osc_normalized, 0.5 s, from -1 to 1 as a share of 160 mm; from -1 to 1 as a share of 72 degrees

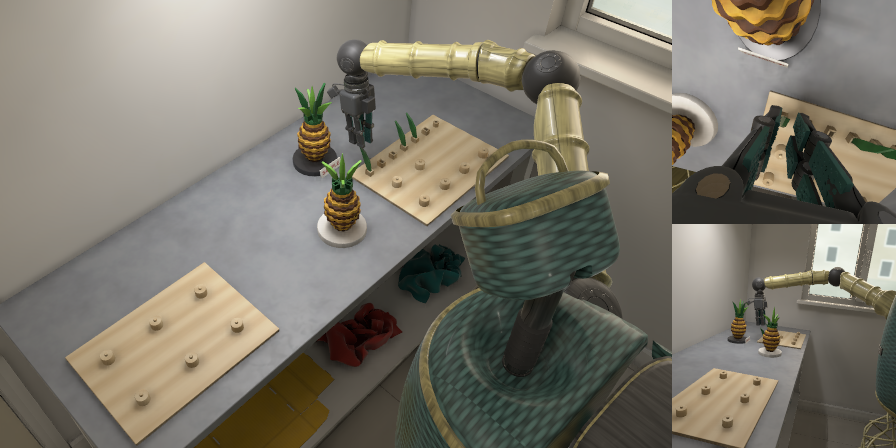R 831 -436 905, -14 1 -99, 8 -100 -2, 18. Base. Camera -132 499 1997, 51 -45 -73, -66 -75 -1

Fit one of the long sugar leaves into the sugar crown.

[0.005, -0.011, -0.044, 0.001, -0.003, -0.005, 0.68, 0.000, 0.000, 0.000]
